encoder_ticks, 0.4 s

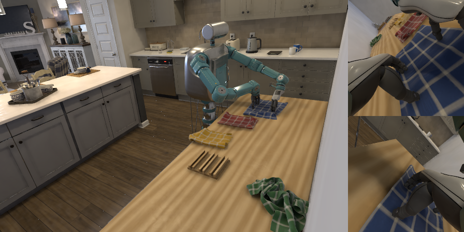R joints 53 26 -69 96 72 -60 -32, 409 -9 875, 0 0 -100, 2 100 0, 71, tips 15 3 124, 21 88 125, 4 90 125. L joints 70 0 -70 33 95 -63 -71, 556 -13 875, 0 0 -100, 2 100 0, 71, tips 15 -3 124, 21 -89 125, 4 -90 125. Torso joints 355. Base. Camera 883 -1659 1616, -56 71 -43, 81 57 -11
2654,2344,1261,3136,2865,1364,1684,71,15,3,124,21,88,125,4,90,125,2845,2048,1253,2428,3134,1329,1237,71,15,-3,124,21,-89,125,4,-90,125,355,0,0,2048

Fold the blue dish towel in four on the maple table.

2653,2341,1259,3130,2865,1364,1682,58,15,9,124,21,79,125,4,83,125,2845,2041,1253,2413,3133,1328,1230,58,15,-10,124,21,-81,125,4,-83,125,355,0,0,2048
